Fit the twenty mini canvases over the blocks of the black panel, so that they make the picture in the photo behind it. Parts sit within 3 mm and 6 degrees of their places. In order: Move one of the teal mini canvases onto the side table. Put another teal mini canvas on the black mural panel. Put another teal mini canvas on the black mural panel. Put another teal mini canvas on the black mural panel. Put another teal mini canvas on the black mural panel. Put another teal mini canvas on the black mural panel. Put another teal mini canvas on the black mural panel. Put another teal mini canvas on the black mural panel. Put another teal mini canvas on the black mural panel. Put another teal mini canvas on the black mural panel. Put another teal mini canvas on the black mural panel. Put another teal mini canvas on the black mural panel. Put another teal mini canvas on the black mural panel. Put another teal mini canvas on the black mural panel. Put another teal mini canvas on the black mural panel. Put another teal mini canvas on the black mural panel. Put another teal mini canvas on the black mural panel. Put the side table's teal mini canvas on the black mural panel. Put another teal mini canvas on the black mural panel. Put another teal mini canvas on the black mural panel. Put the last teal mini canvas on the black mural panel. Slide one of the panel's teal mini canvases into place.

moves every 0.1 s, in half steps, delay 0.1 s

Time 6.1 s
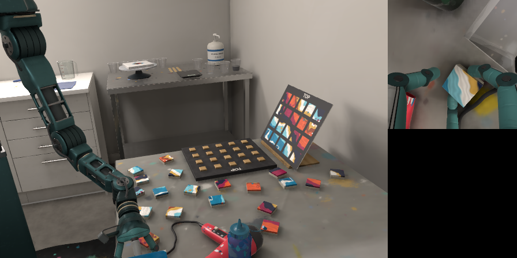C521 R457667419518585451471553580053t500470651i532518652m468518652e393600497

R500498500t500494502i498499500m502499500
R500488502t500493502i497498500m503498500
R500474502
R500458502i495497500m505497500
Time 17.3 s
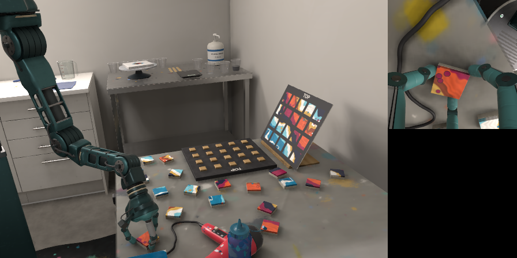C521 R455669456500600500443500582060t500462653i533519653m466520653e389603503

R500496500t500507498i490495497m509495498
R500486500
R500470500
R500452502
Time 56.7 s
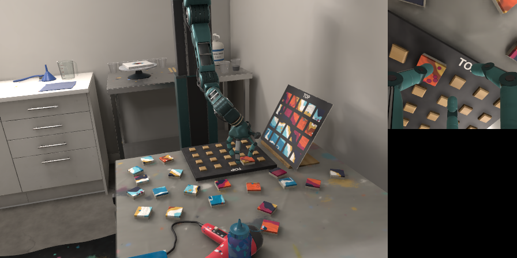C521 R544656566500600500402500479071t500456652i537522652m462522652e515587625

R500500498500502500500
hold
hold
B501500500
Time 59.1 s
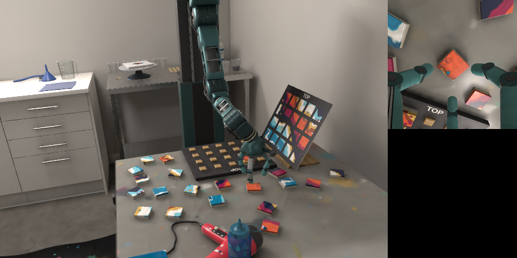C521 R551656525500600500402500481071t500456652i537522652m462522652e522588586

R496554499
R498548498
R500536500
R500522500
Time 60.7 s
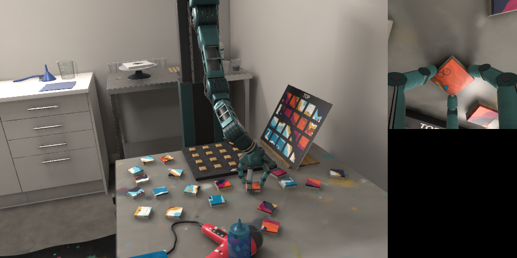C521 R550667525500600500402500480059t500463652i532519653m466519652e522585582

R500440502500494500500
R497442507500480500500
R492450511498462500500i493496498
R486464520490442500500
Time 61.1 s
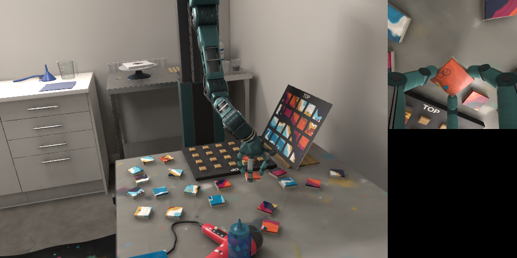C521 R550655526500600499404500471058t500463652i532518652m467519652e522588586

R485474526479428502500
R484476534462430505500
R484470534446438504500
R483472536438440507500
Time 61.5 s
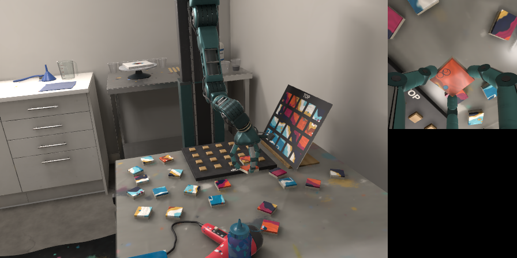C521 R547650530502599484424491435058t500463652i532518652m467519652e521592593

R484474532437436513500
R485478528441432522500
R485482524450428529500
R486486522460426537500
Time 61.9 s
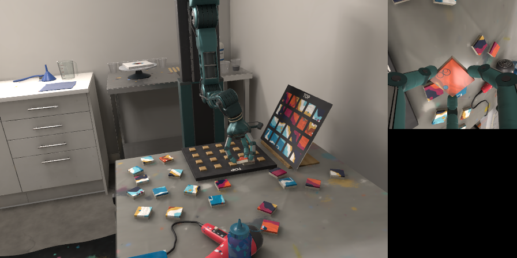C521 R543644537512581443467449420058t500463652i532518652m467519652e517599616

R486488520471424545500
R488490520480424551500
R486492522488424553500
R486492522492424553500
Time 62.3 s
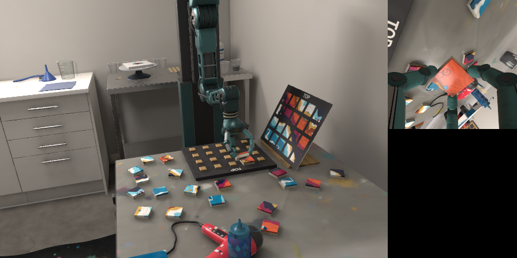C521 R541641541520575437529434431058t500463652i532518652m467519652e515600626

R485492524494424556500
R485492526496424554500
R483492525502424553500
R480494529511424553500
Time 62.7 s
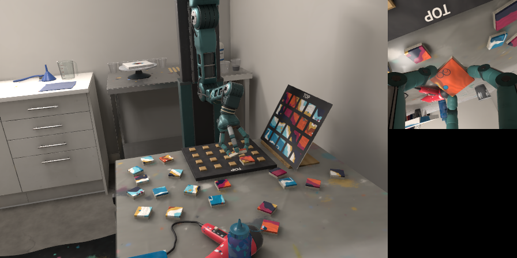C521 R538640546523581446581454464058t500463652i532518652m467519652e514600630

R479494535518426554500
R474494544525428551500
R468492553532430547500
R456488571538436538500
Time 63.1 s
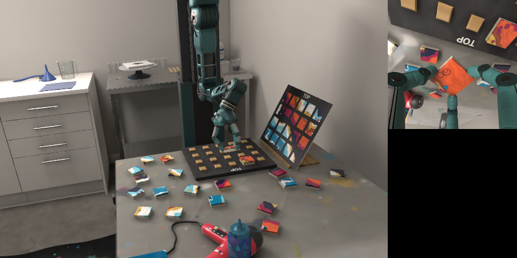C521 R532638555513594469599490510058t500463652i532518652m467519652e514600631

R445484587541444530500
R440480595535460521500
R445476589524474511500
R461480566513486505500
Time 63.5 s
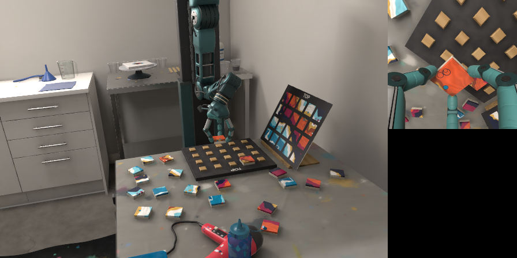C521 R521635573501600496590501543058t500463652i532518652m467519652e511600637

R479488539506492501500
R491496515
R497498504
hold
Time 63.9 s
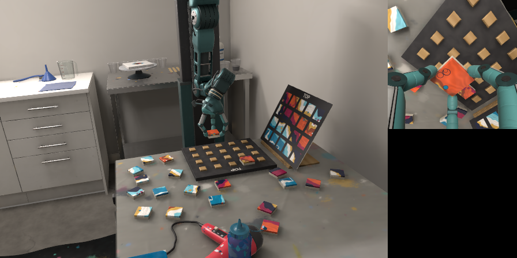C521 R516633580500600500588500548058t500463652i532518652m467519652e507599645

hold
R500502500
R500508500e500508498
R500522500e500524498
R500540500e500538498
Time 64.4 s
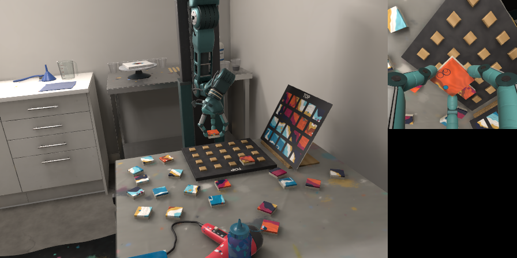C521 R516633580500600500588500548058t500463652i532518652m467519652e507599645

R500552500e500544502
R500556500e500544502
R500548500e500544500
R500546500e500544500
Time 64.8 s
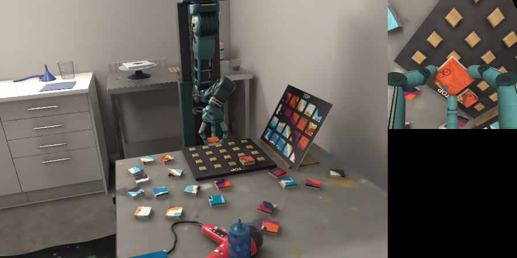C521 R517643580500600500588500548058t500463652i532518652m467519652e507608645

R500544500e500544498
R500536500e503546496
R500518500i493497499m508494498e503536493
R500504498e503516494
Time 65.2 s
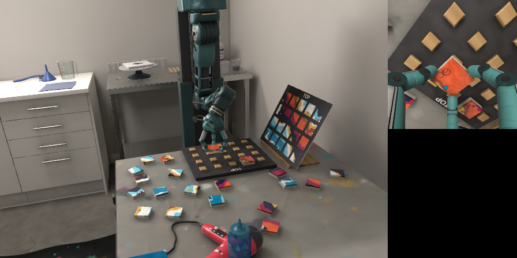C521 R516652580500600500588500548058t500463652i532518652m467519652e507617645

Ri492497499m508494498
Ri492497498m508494498
hold
hold
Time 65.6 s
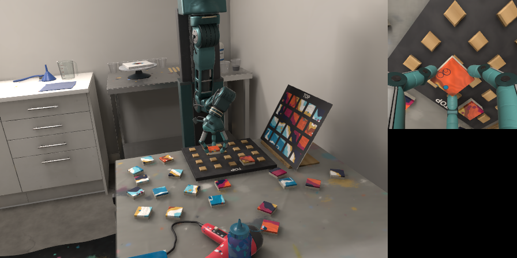C521 R517653580500600500588500547058t500463652i532518653m467519652e508619645

R499512504
R500528510
R500538510
R499540506
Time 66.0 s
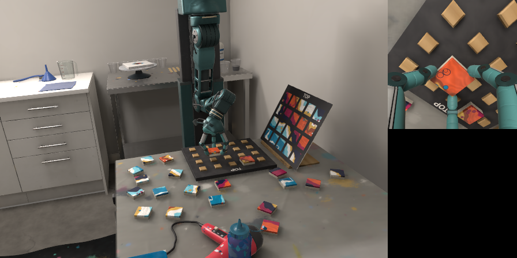C521 R517656581500600500588500548058t500463652i532518653m467519652e507619646

R500536500
R500528498
R500520500500502500500
R500514502
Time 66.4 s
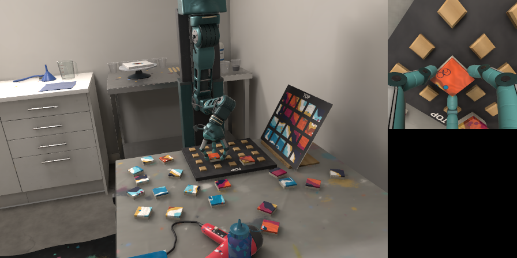C521 R516663581500600500588500547058t500463652i532518652m467519652e506618649

R500508500
R500504500
hold
hold
R500500500t500504499i495498499m505496498
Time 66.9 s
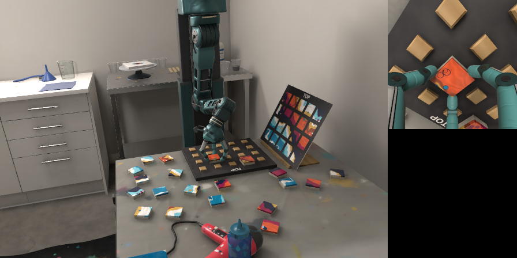C521 R516664582500600500588500547058t500463652i532518652m467519652e505618649

Rt500501500i499500500m501499500
Rt500499500i501500500m499500500
R500500500t500498500i501501500m499501500
R500498500t500498500i502501500m498501500
R500496500t500498500i502501500m498501500
R500488498t500495500i505503500m496502500
R500480498i504502500m498501500
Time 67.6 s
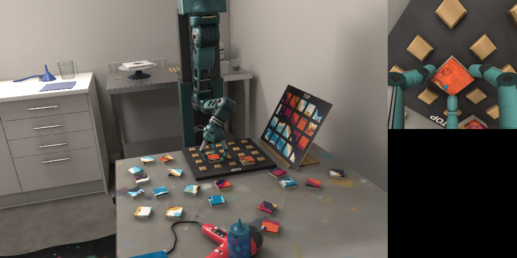C521 R516664582500600500588500547063t500461652i534520653m464521652e505618649

R500466498
R497458495500498500500
R489460473500494500500m499500500
R477470449500490500500
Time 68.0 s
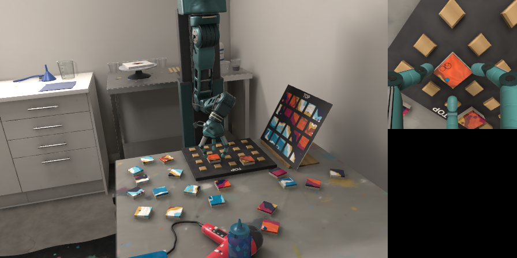C521 R516658581500600500588500547070t500456652i538522653m462522652e506619647

R466484418500484500500
R454498396500478500500
R449504383500476502500
R447504380500476502500
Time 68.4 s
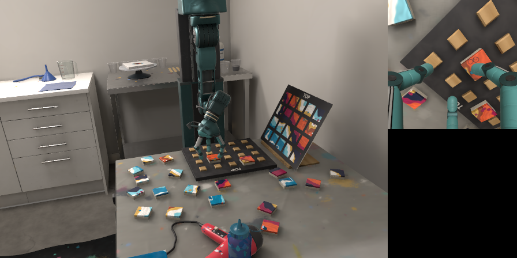C521 R510654566501600501583499557071t500456652i538522653m462522652e513620636

R447504380498476500500
R447504380498474500500
R447504380498474502500
R447504380498476502500
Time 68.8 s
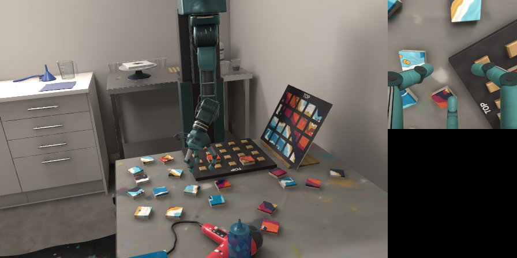C521 R499655542500600501571499570071t500456652i538522653m462522652e513619615

R449504381498476500500
R449504381498476500500
R449504379498474500500
R451504381498476502500
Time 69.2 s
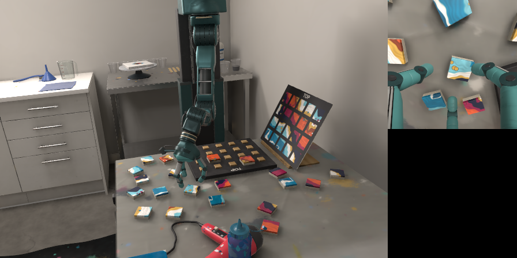C521 R488655517500600501558499581071t500456652i538522653m462522652e508612594

R455504392498478502500
R462504410498480500500
R476504441498488500500
R490502468498494500500
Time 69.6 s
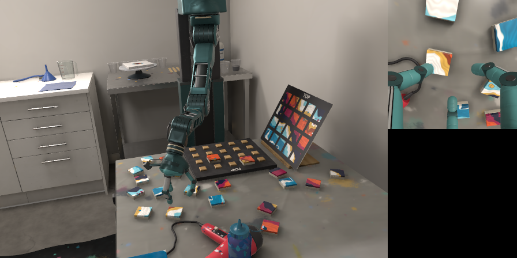C521 R478656497500600501546499589071t500456652i538522653m462522652e501599574

R500502488
hold
hold
hold
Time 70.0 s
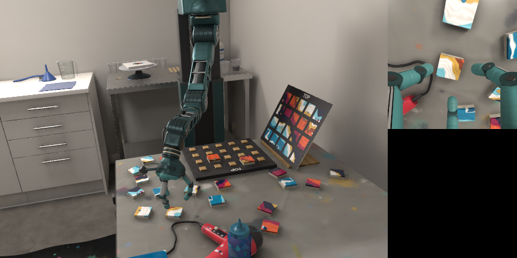C521 R476656491500600501542500591071t500456652i538522653m462522652e499594570

hold
hold
R496522499500498500500
R494544499
R494554499
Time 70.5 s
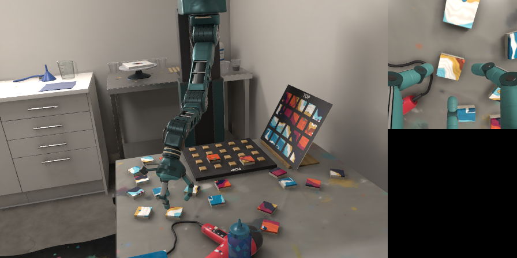C521 R476658491500600500542500591071t500456652i538522653m462522652e499594570

R496550499
R500538500
R502524500
R502510500
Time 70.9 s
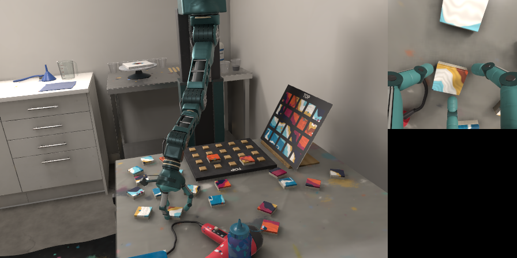C521 R475668490500600501541499591071t500456652i538522653m462522652e498591568

R500504502
hold
hold
Rt500503500i498499500m502499500
R500498500t500505500i496497500m504498500
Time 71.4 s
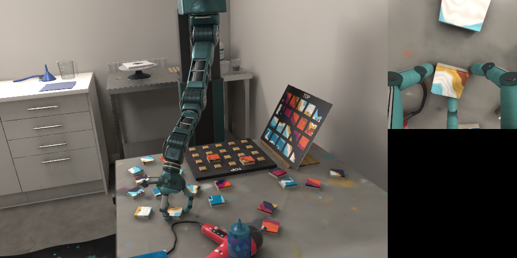C521 R475669491500600500541500591071t500456652i538522653m462522652e498591567

Rt500505500
Rt500505500i496497500m504498500
Rt500504500i496498500m504498500
Rt500501500i499499500m501500500
Rt500503499i495497498m505497499
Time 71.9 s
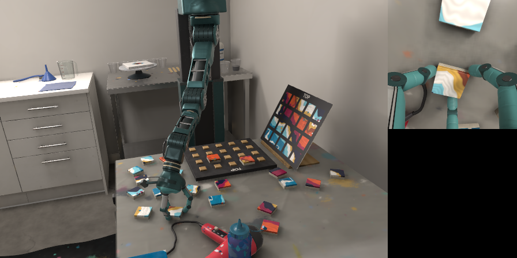C521 R475669491500600500541500591060t500463653i533519653m466520652e498591567

Rt500506498i491495497m508495498
hold
R500494500e500492500
R500482500e500480500
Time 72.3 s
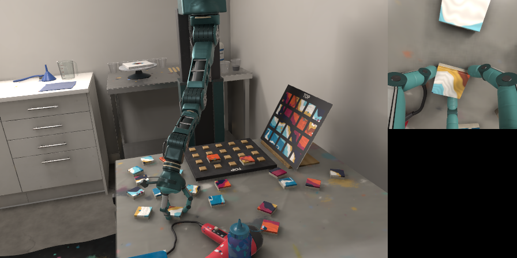C521 R475669491500600500541500591058t500464652i532519652m467519652e498591567

R500466500e500466500
R500454500e502460502
R500446500e501462504
R500448500e501464506
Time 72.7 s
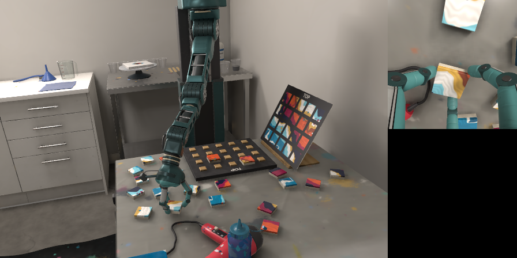C521 R475661490500600500541500591058t500464652i532519652m467519652e498585568

R500456500e502462502
R500460500e500460500
R500460500e500458500
R500458498e500458500
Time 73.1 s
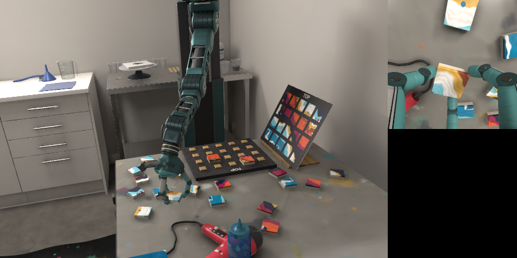C521 R475652490500600500541500591058t500464652i532519652m467519652e498578568

R500462500e500460500
R500460500e500462500
R500462500e500460500
R500462500e500460500
